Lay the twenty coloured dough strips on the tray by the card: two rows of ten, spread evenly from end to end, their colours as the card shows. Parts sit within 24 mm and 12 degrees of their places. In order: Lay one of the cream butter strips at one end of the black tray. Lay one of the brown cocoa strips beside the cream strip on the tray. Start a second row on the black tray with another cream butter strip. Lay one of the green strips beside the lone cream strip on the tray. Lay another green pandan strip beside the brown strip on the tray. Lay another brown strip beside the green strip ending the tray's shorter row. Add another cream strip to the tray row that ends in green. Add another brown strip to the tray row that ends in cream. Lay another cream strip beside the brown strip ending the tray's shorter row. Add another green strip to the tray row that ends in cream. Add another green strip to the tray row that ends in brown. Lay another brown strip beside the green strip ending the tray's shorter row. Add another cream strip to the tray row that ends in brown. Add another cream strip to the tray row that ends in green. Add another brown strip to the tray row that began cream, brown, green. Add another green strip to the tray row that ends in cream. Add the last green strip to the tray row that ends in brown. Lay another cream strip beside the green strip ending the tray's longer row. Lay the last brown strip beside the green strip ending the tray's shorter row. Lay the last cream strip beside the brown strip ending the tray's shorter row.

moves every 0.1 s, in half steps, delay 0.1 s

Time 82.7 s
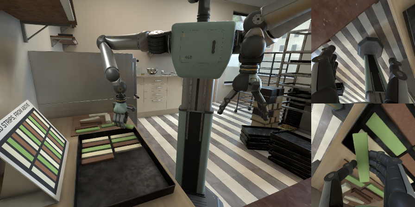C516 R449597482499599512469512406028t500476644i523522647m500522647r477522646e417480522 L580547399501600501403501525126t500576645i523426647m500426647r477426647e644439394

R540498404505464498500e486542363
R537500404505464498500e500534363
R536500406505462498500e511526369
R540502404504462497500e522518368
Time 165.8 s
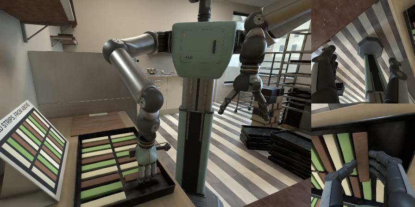C516 R488605385492598519538521410028t500476645i523521646m500522646r477522646e459494422 L580547399501600501403500525126t500576645i523426647m500426647r477426647e644438394

hold
hold
hold
hold
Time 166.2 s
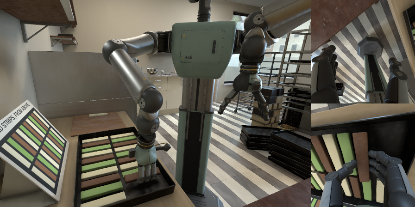C516 R488605385492598519538521410028t500476645i523521646m500522646r477522646e459494422 L580547399501600501403500525126t500576645i523426647m500426647r477426647e644438394

hold
R498498504
hold
hold
R501498503502500501500
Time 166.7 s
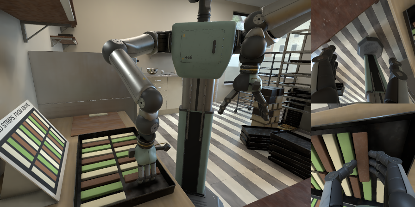C516 R488605385492598519538520410028t500476645i523521646m500522646r477522646e458494422 L580547399501600501403500525126t500576645i523426647m500426647r477426647e644438394

hold
R501504503t500502500i500499500r500499500
R503516504500498500500t500499500i500499500m500499500r500499500
R503520504i500501500m500501500r500501500
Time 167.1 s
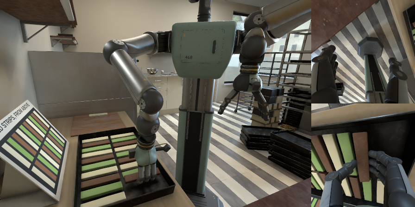C516 R488607385491598520538522410028t500476645i523522647m500522646r477522646e460495421 L580547399501600501403500525126t500576645i523426647m500426647r477426647e644438394

R502512501i500501500
Rt500499500i500502500m500502500r500502500
R500496500t500499500i500502500m500502500r500502500
R500486500t500495500i500506500m500505500r500505500
